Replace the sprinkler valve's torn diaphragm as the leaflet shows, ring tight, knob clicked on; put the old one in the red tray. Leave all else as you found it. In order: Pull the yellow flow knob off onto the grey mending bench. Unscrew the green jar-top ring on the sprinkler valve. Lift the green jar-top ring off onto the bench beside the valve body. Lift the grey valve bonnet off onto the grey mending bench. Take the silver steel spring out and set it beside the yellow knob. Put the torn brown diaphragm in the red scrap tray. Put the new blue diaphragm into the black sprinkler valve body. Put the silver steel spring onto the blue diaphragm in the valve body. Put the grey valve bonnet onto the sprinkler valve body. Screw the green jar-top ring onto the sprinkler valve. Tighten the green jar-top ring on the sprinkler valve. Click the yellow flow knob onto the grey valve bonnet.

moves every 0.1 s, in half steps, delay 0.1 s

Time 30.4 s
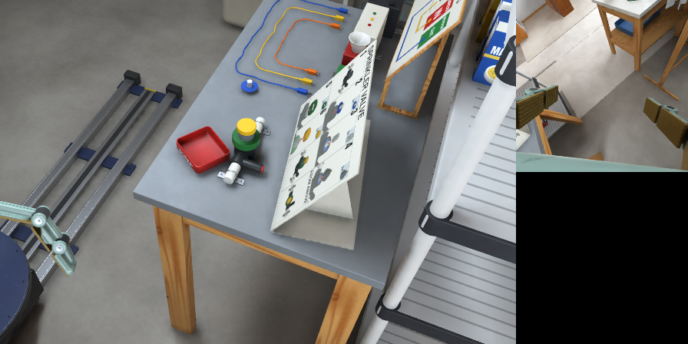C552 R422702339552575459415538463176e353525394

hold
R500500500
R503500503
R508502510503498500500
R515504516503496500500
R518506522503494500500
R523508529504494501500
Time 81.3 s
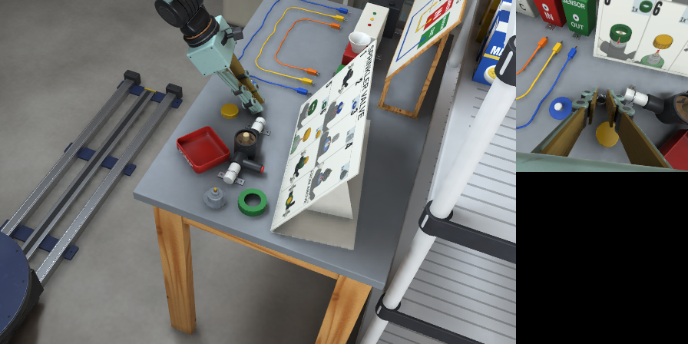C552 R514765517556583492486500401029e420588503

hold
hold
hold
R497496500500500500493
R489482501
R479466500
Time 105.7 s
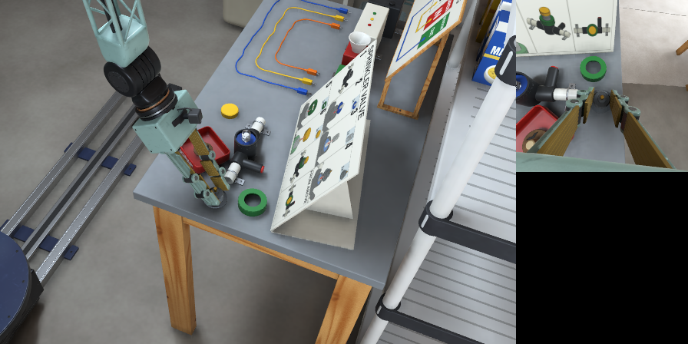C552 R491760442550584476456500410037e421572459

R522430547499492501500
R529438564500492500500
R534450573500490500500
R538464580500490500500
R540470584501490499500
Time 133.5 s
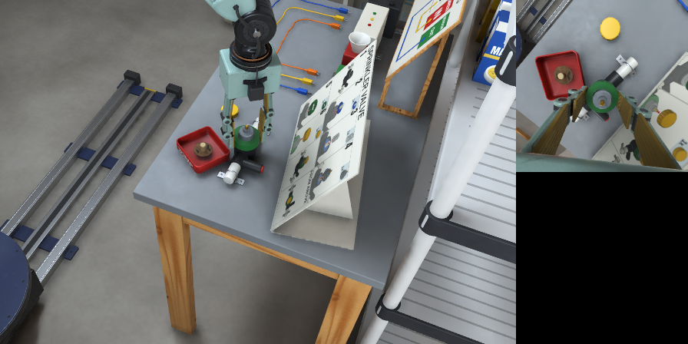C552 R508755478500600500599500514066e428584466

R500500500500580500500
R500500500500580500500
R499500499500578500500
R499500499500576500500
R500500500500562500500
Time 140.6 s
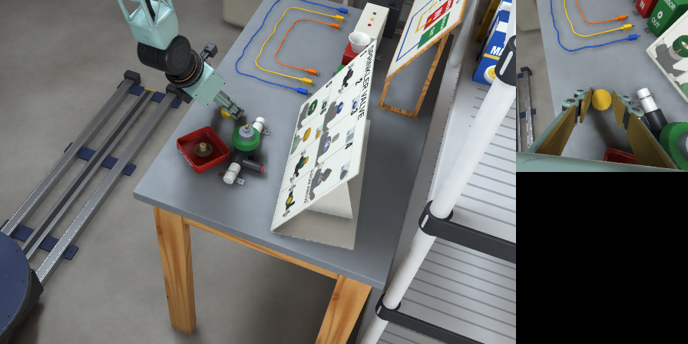C552 R497766513541583538568500427046e426584474

hold
R503474497500502500500
R504448490500504500500
R504426474499506501500
R511422458499508501500
R517424442500508500500
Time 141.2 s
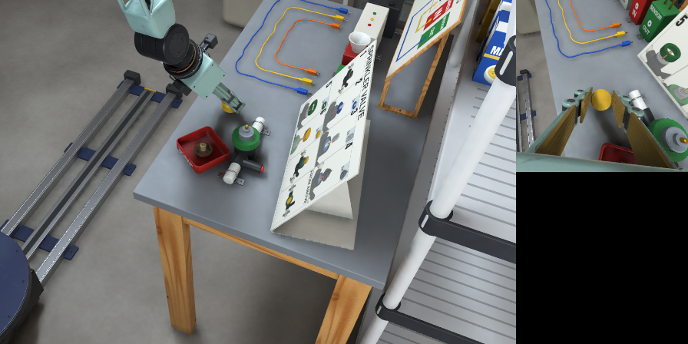C552 R498754509543583536565500424046e419572470

R520430432500510500500
R524442425500510500500
R524452419500510500500
R527466416500510500500
R525480418500508500500
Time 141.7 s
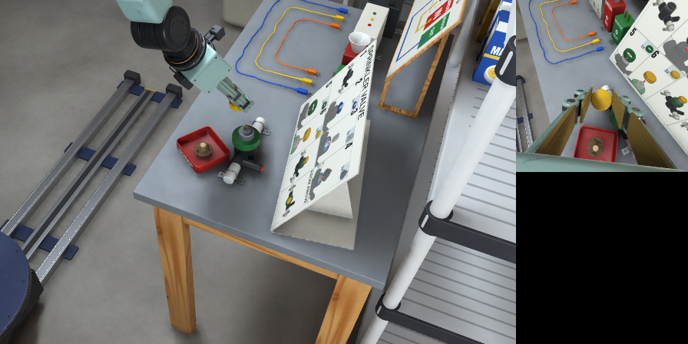C552 R504737489546583533558500419046e413561455

R519500439500506500500
R511516467499504499500
R506516487
R503504497497502500500
hold
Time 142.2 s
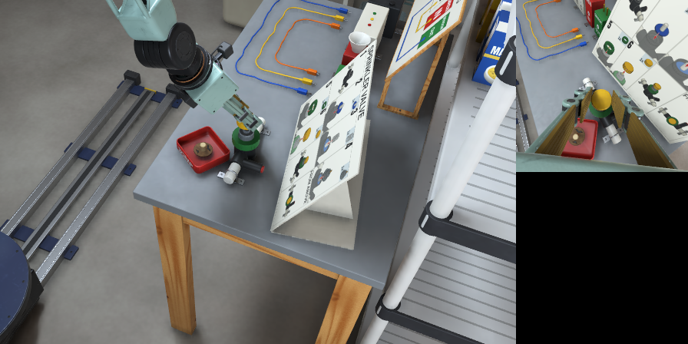C552 R507738478547583531555500417046e415563450

hold
hold
hold
R499510499
R500520497
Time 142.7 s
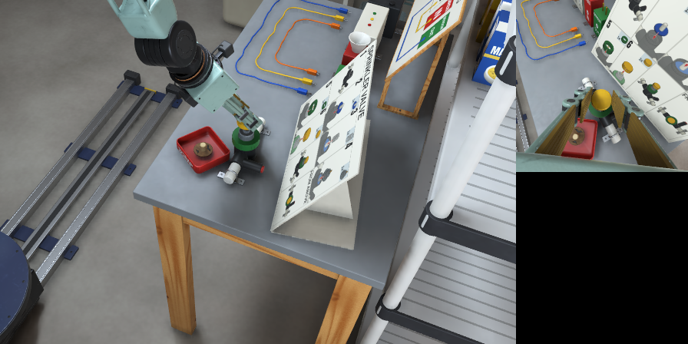C552 R507738478546583531555500417046e415563450

R501524499
R501522499
R499522499
R499520499
R499520499500500500500
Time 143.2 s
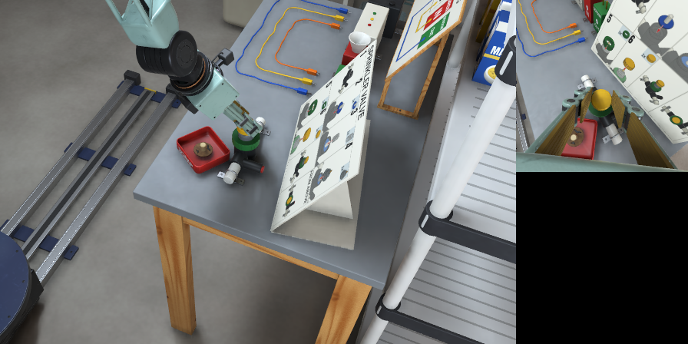C552 R507743478547583531555500417046e417566450

hold
hold
R499508499
R499498499
R499496499
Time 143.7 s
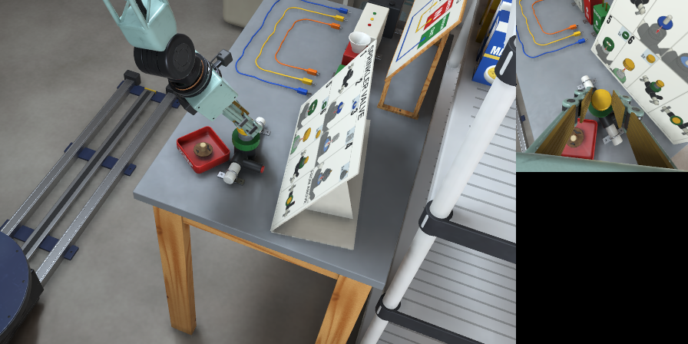C552 R507743478547582531555500417046e418566450

hold
hold
R499496499500500500522
hold
hold
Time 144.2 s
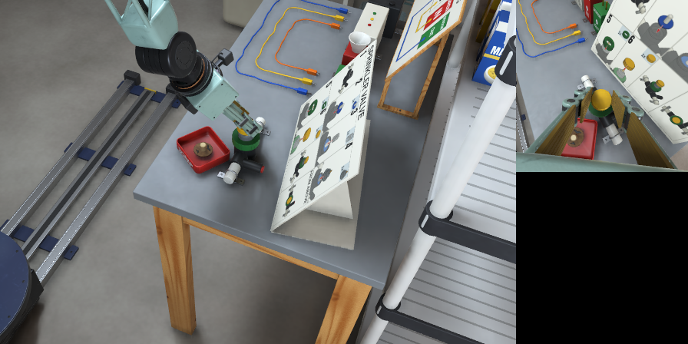C552 R507743478547583531555500416046e417566450

hold
hold
hold
R493486496500500500532
R481462488
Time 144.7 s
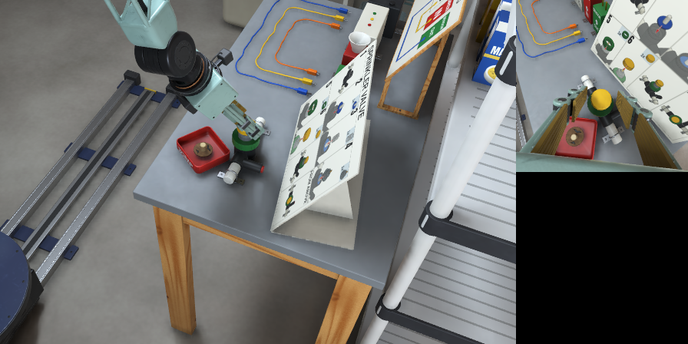C552 R507742477547583531555500416071e416564450

R468434479
R460418472
R456410471
R456408471
R462422477
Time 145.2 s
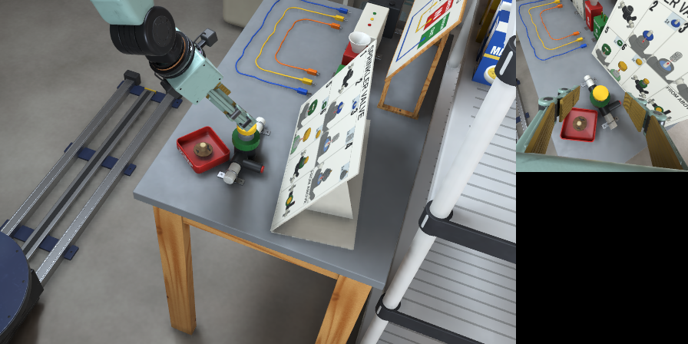C552 R497721471548582531555499416100e399545445

R472444483
R484468491
R493490496
R499500499
hold
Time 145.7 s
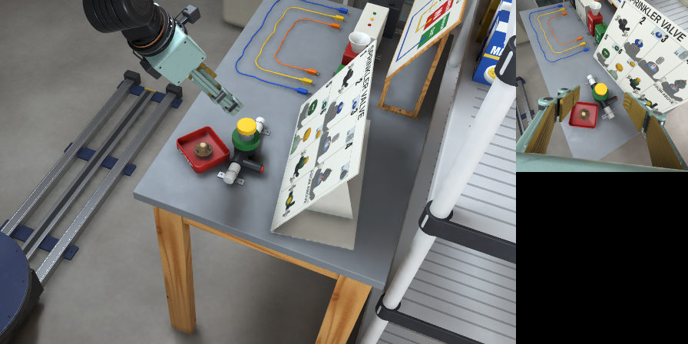C552 R492710468547583531555500416100e392539443

hold
hold
hold
hold
hold
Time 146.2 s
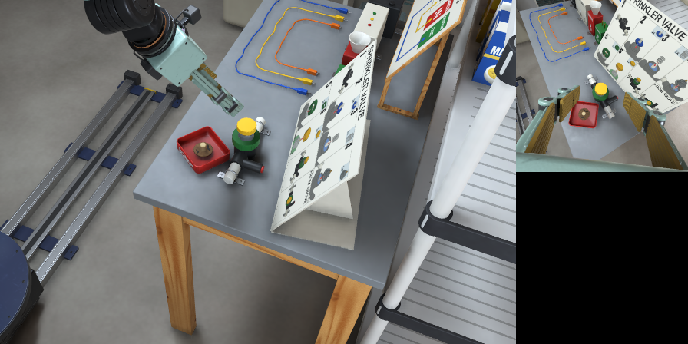C552 R492710467547583531555500416100e392539443

hold
hold
hold
hold
hold
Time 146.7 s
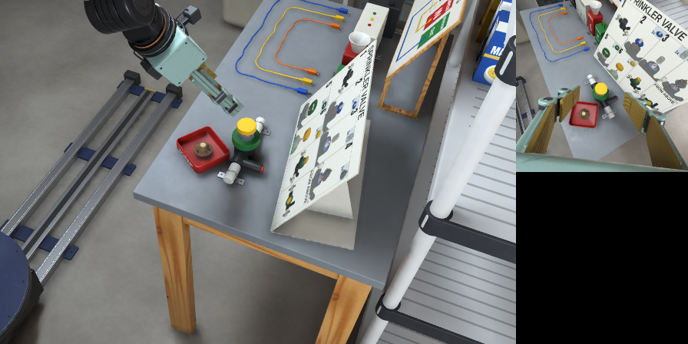C552 R492710467547583531555500416100e392539443

done
